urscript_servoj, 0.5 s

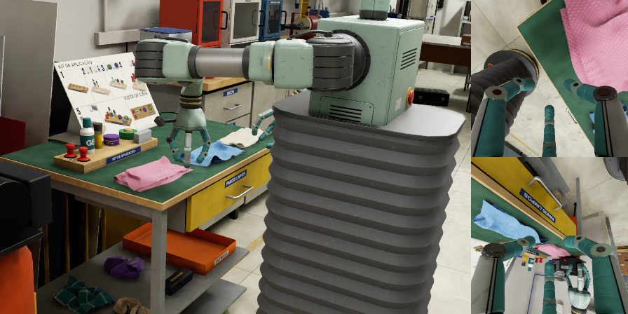R joints 38 83 -68 131 -136 37 117, 399 -288 896, 49 44 -75, -45 87 22, 53, tips 0 -35 146, 30 17 146, -30 17 147. L joints 86 15 -103 94 -123 91 53, 478 23 888, 0 0 -100, 100 0 0, 54, tips 0 35 146, 31 -18 146, -30 -17 147. Torso joints 402. Base. Camera -316 1279 1382, 44 -85 -31, -88 -48 6
servoj([0.6663, 1.4417, -1.1953, 2.2820, -2.3753, 0.6391, 2.0350]) # right
rq_move(161) # right
set_thumb([0.000, -0.035, 0.146]) # right
set_index([0.030, 0.017, 0.146]) # right
set_middle([-0.030, 0.017, 0.147]) # right
servoj([1.4965, 0.2658, -1.7913, 1.6456, -2.1391, 1.5963, 0.9236]) # left
rq_move(158) # left
set_thumb([0.000, 0.035, 0.146]) # left
set_index([0.031, -0.018, 0.146]) # left
set_middle([-0.030, -0.017, 0.147]) # left
set_torso([0.402])
set_base([0.000, 0.000, 0.0000])

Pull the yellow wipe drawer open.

servoj([0.5599, 1.3564, -1.2117, 2.1682, -2.4894, 0.5494, 2.0924]) # right
rq_move(188) # right
set_thumb([0.000, -0.026, 0.145]) # right
set_index([0.021, 0.012, 0.145]) # right
set_middle([-0.019, 0.011, 0.144]) # right
servoj([1.4966, 0.2654, -1.7913, 1.6445, -2.1388, 1.5964, 0.9231]) # left
rq_move(159) # left
set_base([0.000, 0.000, 0.0001])
